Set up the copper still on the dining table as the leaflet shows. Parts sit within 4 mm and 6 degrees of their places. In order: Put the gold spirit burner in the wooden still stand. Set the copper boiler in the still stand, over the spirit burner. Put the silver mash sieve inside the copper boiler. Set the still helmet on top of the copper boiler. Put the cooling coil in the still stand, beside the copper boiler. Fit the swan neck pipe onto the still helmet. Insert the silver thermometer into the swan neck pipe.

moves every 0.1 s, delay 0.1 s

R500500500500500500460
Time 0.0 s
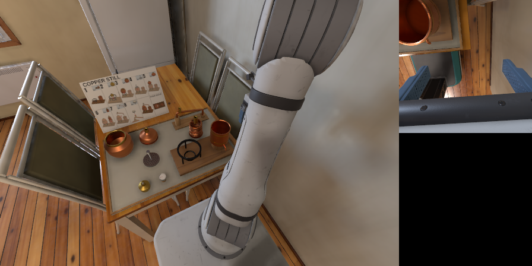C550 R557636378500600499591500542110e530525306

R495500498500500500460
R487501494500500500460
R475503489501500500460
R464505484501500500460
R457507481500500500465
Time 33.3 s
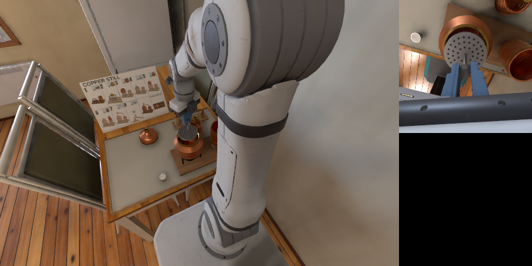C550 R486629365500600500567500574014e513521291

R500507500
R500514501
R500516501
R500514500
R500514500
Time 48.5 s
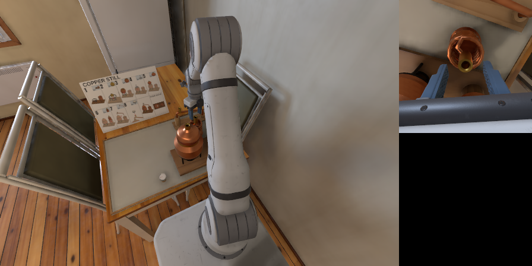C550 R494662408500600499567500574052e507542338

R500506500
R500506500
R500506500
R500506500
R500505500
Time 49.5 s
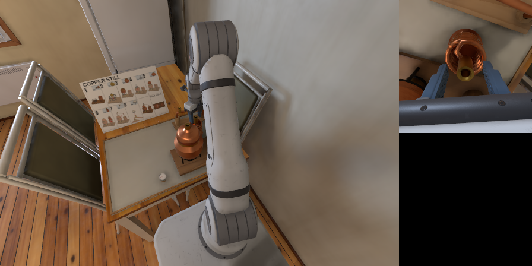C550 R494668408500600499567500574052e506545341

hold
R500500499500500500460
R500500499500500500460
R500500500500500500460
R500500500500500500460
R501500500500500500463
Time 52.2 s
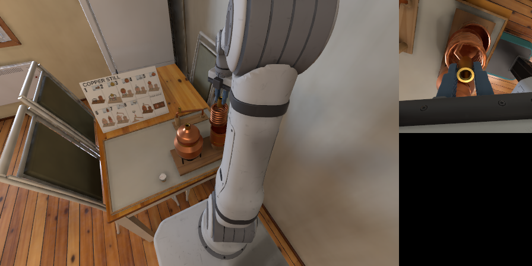C550 R523619385500600500575500433023e519522300

R503501498500500500500
hold
hold
R501506499
R501513499500501500500
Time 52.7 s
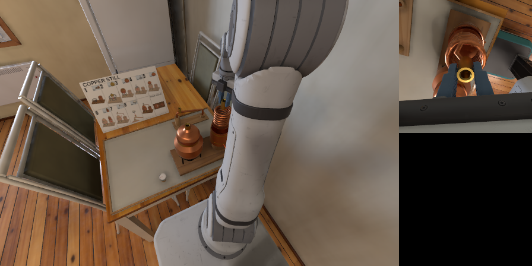C550 R525620383500600500574500432023e520522299

R501515499
R500513500
R500513499
R500515500
R500522500
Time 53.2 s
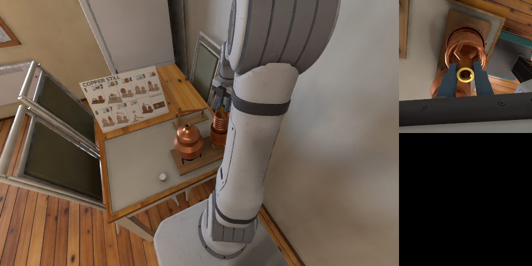C550 R525627383500600500573500432023e520523302

R500527500
R500530500
R500530500
R500527500
R500524500
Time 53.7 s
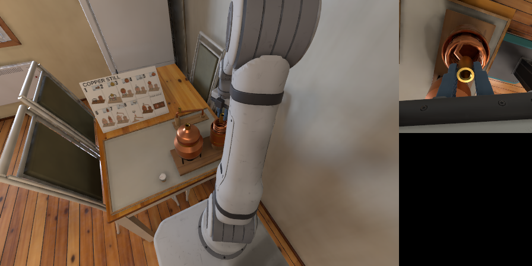C550 R525642383500600500573500432023e520525310

R500517500
R500510500
hold
hold
hold
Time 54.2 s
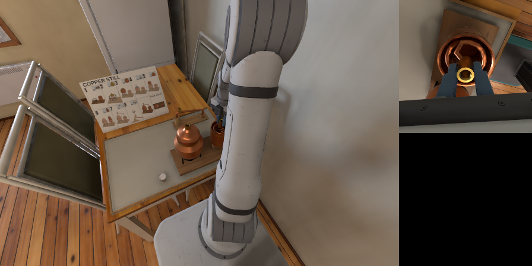C550 R525650383500600500573500432023e521527315

R500501500500500500521
hold
hold
hold
hold
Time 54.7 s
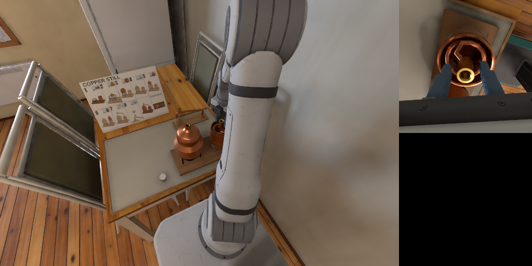C550 R525650383500600500573500432044e521528315

hold
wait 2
R500490500
R500480500
R498475502
R494476506500501500500
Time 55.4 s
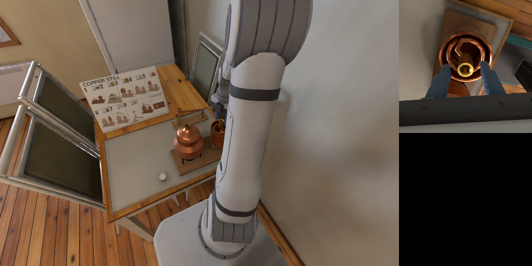C550 R525645383500600500573500432044e521526313

R484482517499503500500
R473489527499505500500
R465498535500507500500
R462504538500509500500
R461508538500510500500
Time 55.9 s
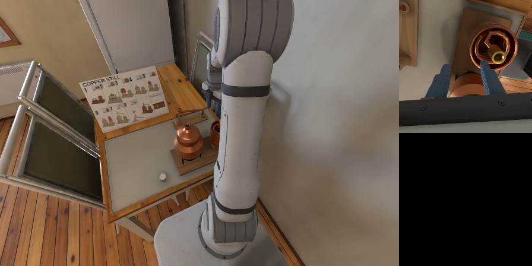C550 R513639396500600499567499426044e517528316

R461512539500510500500
R462515538501510500500
R463517537501510500500
R464520537501510501500
R465523536501510501500
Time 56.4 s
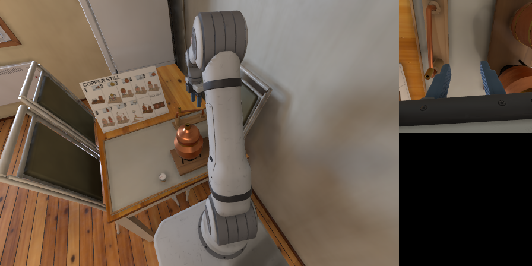C550 R493646416501600499552499415044e508539335

R469527532500509500500
R473528527500507500500
R482526518
R491520510501501501500
R498511503
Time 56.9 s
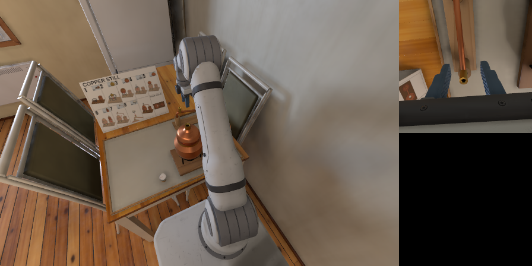C550 R480660429501600499542498409044e500555350

hold
hold
hold
R500500500
R500502500
R500504500
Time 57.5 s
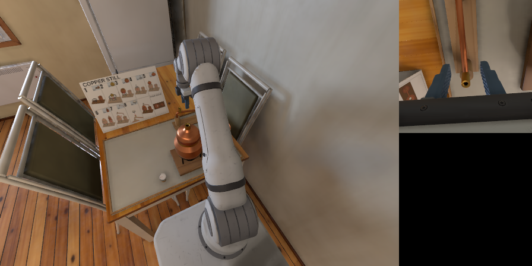C550 R480662430500600499542499409044e499557351

R500506500
R500506500
R500506500
R500505501
R501505501
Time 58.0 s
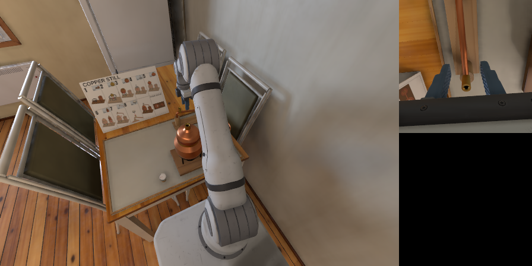C550 R480664430500600499542499409044e499558352

R501506501
R501506500
R500506500
R500505500
R500506500
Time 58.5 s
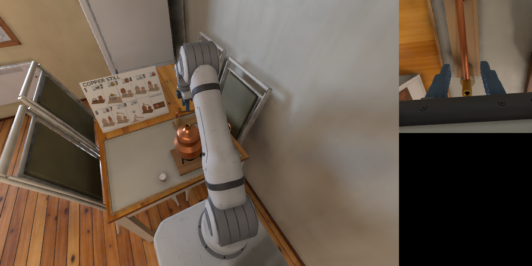C550 R480667430500600499542499409044e499559353

R500506500
R501506500
R501505500
R500505500
R500505500
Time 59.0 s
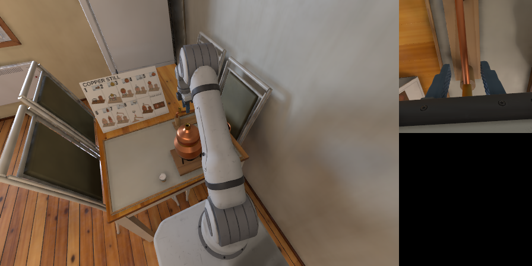C550 R480671430500600499542499409044e499561354

R500505500
R500506500
R500506500
R500506500
R500505500
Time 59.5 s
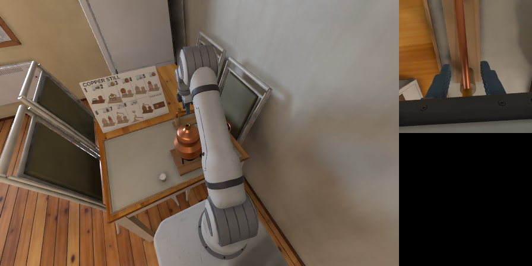C550 R480674430500600499542499409044e498562355

R500506500
R500505500
R500503500
hold
hold
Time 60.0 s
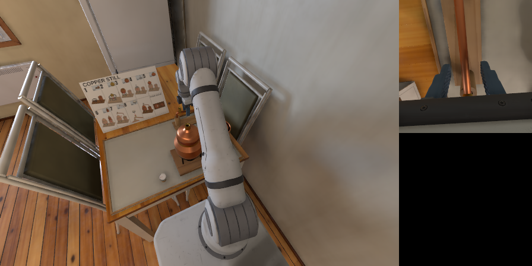C550 R480676430500600499542499409044e498564356

R500500500500500500460
R500500500500500500460
R500500499500500500460
R500500499500500500461
hold
hold
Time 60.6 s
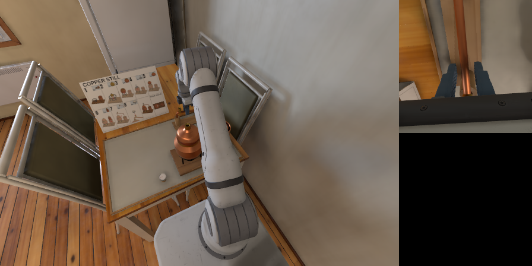C550 R480677430500600499542499409021e498564356

hold
hold
R500499500
R500493500
R500485500
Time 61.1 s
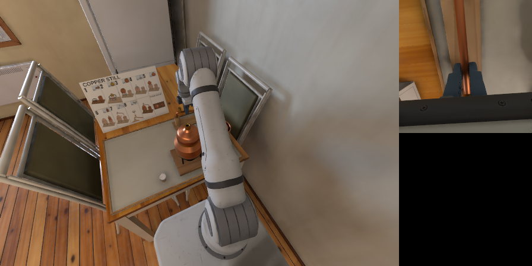C550 R480676430500600499542499409011e498564356

R501477499
R502472496
R505466487
R508460477
R511456469
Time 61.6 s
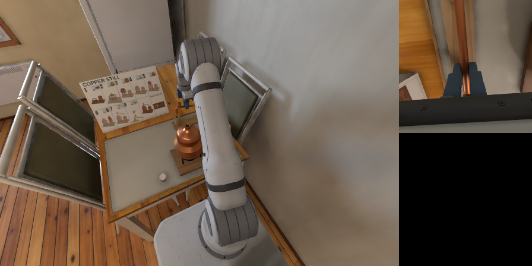C550 R481663427500600499542499409011e500556351

R512457465
R513459462
R514461460
R515462458
R515463458
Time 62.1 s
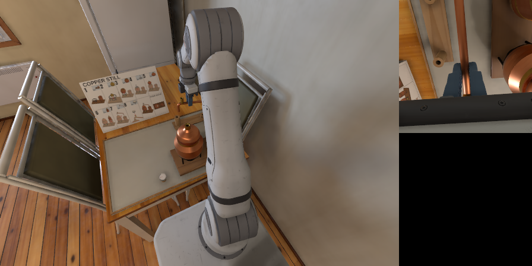C550 R488641408500600500542500409011e505537331

R515464457
R516465456
R516467455
R516470455
R515478459
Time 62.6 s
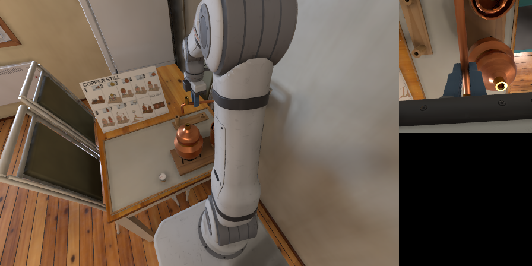C550 R496623385500600500542500409011e512524305

R513487465
R509499476
R505507487
R502507495
hold
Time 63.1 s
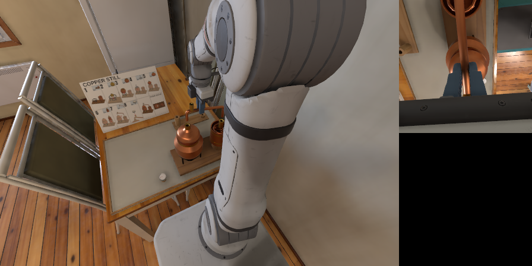C550 R500620372500600499542499409011e516520289

hold
hold
R500500500
R500502500
R500504500500500499500
R500506500
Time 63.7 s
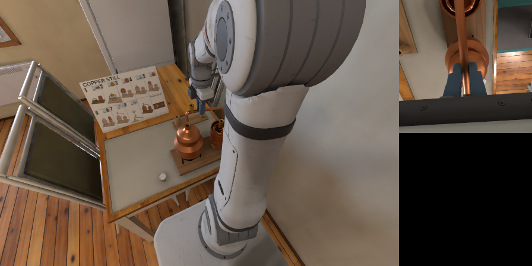C550 R500621371500600499542499409011e516520290

R499506500
R500505500499500500500
R500505500
R500505500
R500505500
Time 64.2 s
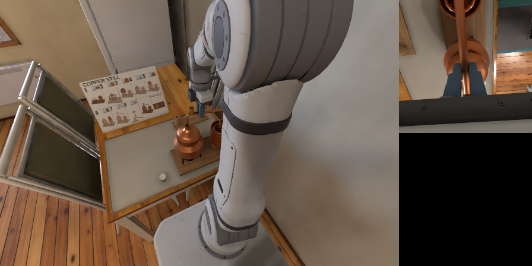C550 R500624371501600498542498409011e515521292

R500505500
R500506500
R500506500
R500506500
R500506500
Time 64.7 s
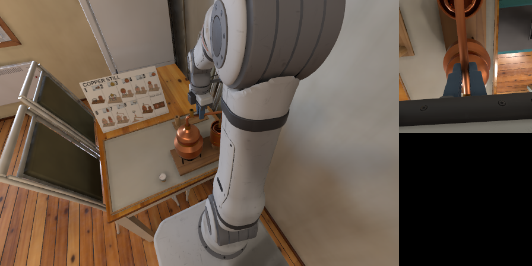C550 R500627372501600498542498409011e515521293

R500505500
R500505499
R500505500
R500505500
R501503500
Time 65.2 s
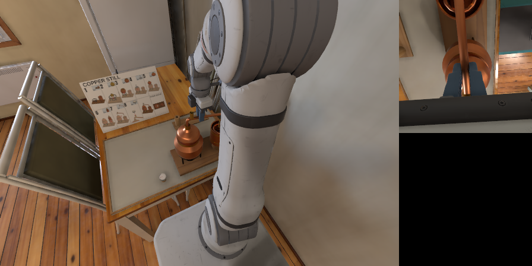C550 R500631371501600498542498409011e514521295

hold
hold
R500501500500500500525
hold
hold
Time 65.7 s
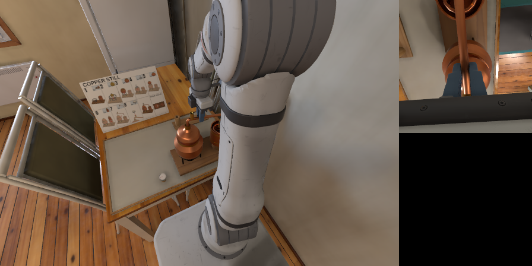C550 R500631372501600498542498409016e514521295

hold
hold
hold
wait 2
R500490500500500500526
R499479499501500500500
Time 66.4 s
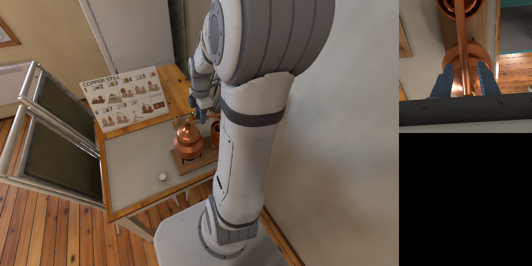C550 R500631371501600498542498409036e514521295

R498466498
R495458495
R488461490
R480471483
R471488476
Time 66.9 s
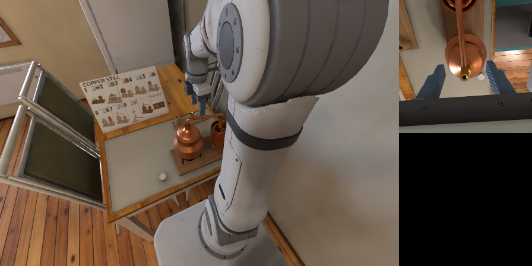C550 R497613369501600500542499409062e516520285

R466504471
R464520470
R466530471
R469537474
R471541476
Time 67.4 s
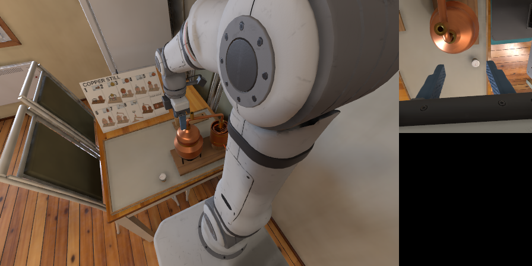C550 R479620354501600500542499409062e516519279

R474544479
R476546481
R479548482
R480549483
R482549485
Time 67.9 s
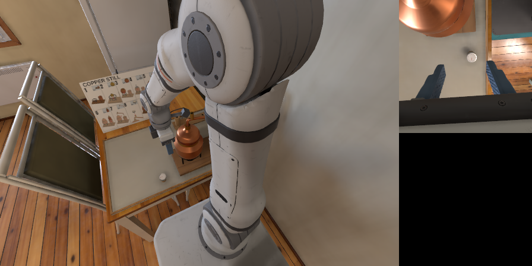C550 R467644343501600499542499409062e509521288

R483550487
R485551488
R486551489
R489550490
R491546492
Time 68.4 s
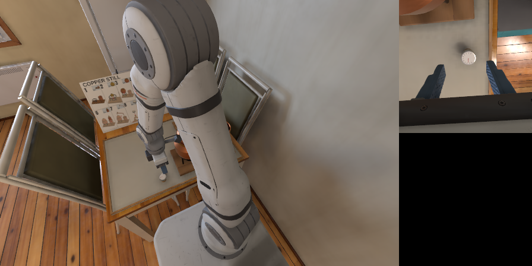C550 R459671337501600499542499409062e490528305

R493535494
R495524496
R498511498
R500503499
hold
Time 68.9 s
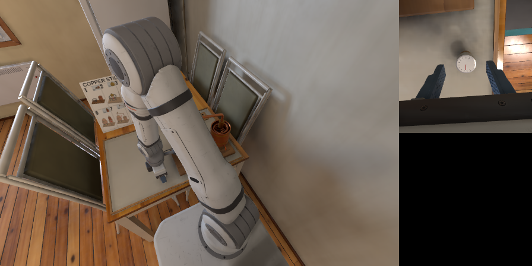C550 R456685334501600499542499409062e477537314

R500500500
hold
R500502500
R500504499
R500506499
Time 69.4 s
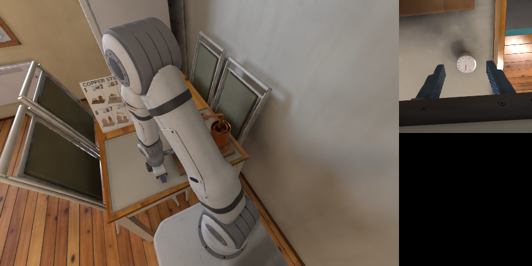C550 R456685334501600499542499409062e476537315

R500506499
R500505500
R500505500
R501506500
R501506499
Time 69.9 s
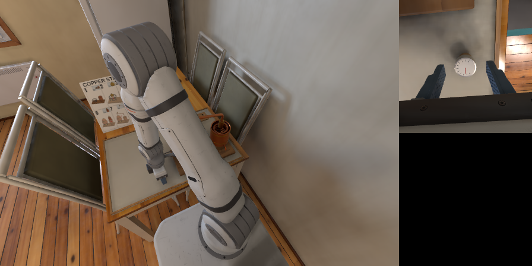C550 R456688334501600499542499409062e474539317

R500506499
R499506500
R500506501
R500505500
R500505500
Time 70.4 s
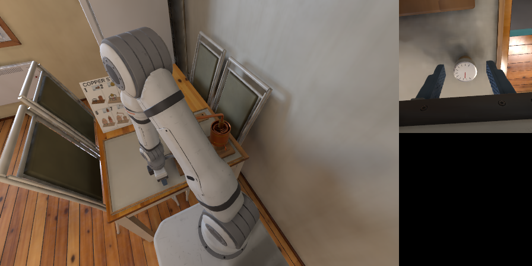C550 R456692334501600499542499409062e472542319

R500503500
hold
hold
hold
R500500500500500500460
R500500500500500500460
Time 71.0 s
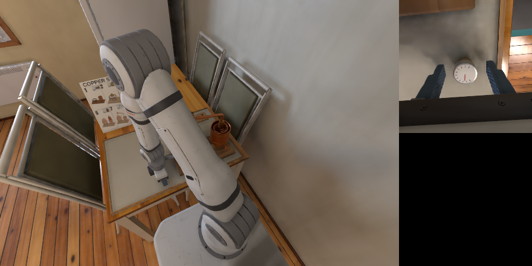C550 R456693334501600499542499409062e471543320

R500500500500500500460
R500500500500500500460
R500500500500500500460
R500500500500500500466
hold
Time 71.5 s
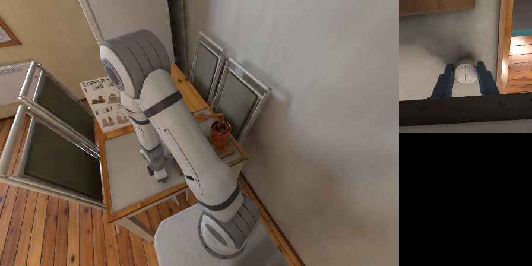C550 R456693334501600499542499409032e471543320

hold
R500498500
R500491500
R500484499
R501476499
R501469500
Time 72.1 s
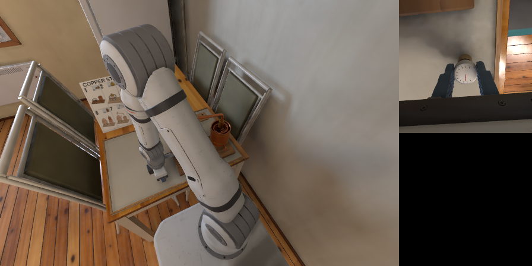C550 R456688334501600499542499409032e473540317

R503458503
R506450505
R510446508
R512446511500500500500
R515446514
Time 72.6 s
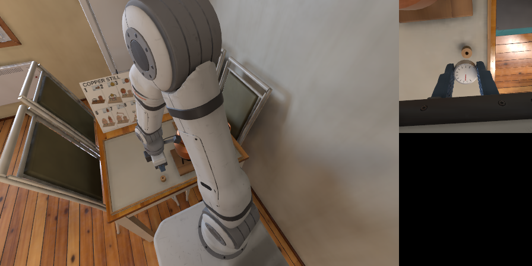C550 R459664337501600500542499409032e491527303

R517447516
R520449517
R521451519
R522452521
R524453523
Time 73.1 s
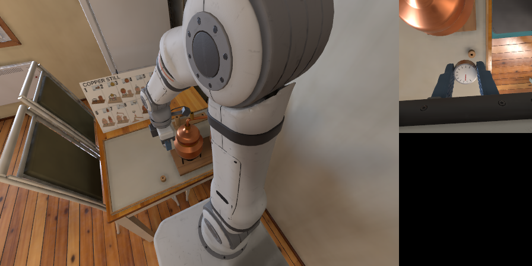C550 R469637345500600499542499409032e510520287

R526455524
R527457525
R528458526
R528461527
R527467526
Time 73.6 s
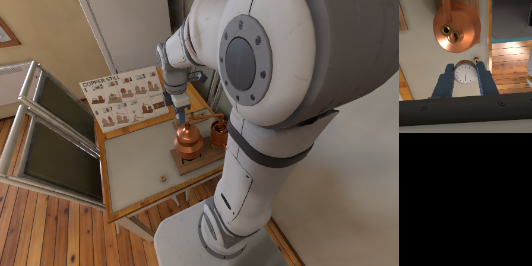C550 R483614359500600499542499409032e516519280

R523476523
R517488516
R510497510
R505500504
hold
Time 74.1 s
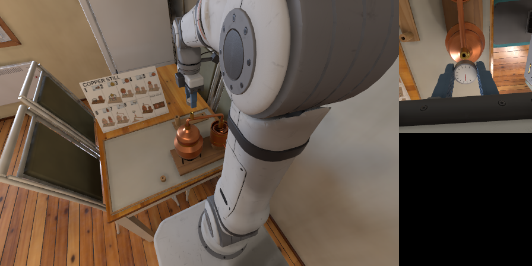C550 R492606367500600499542499409032e516520282

R500500500
hold
hold
hold
R500501500
R500504500
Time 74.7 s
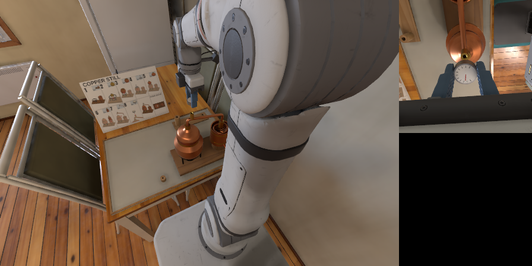C550 R492606368500600499542499409032e516520282

R500506500
R499506500
R499505500
R500505500
R500506500
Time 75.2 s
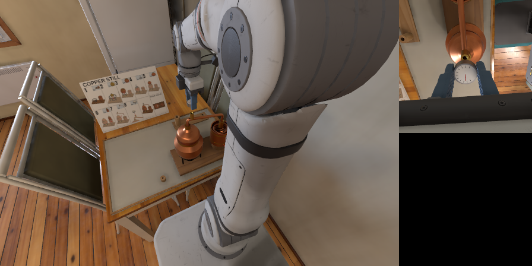C550 R492608368500600499542499409032e516520283

R500506500
R500506500
R500506500
R500506500
R500505501
